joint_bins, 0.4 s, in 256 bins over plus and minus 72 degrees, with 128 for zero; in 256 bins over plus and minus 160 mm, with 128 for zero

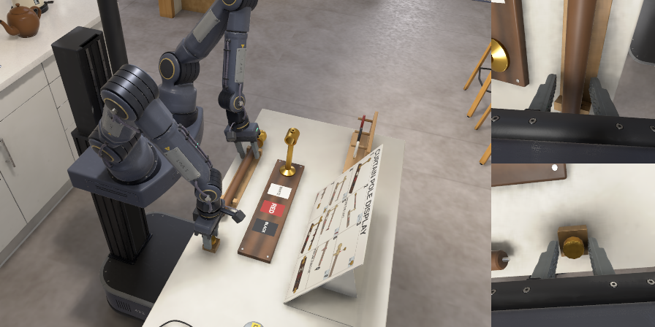R joints 9 30 -4 122 -38 29 22, 372 -271 37, 0 0 -100, 0 -100 0, 39. L joints -18 39 1 136 -104 26 29, 358 110 38, 30 0 -95, -95 0 -30, 44. Torso joints 579. Base. Camera 682 -939 1022, -22 69 -68, 94 33 3

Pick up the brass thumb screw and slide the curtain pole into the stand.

128 128 128 128 128 128 128 91 129 130 128 127 124 129 131 102 128 128 128 128
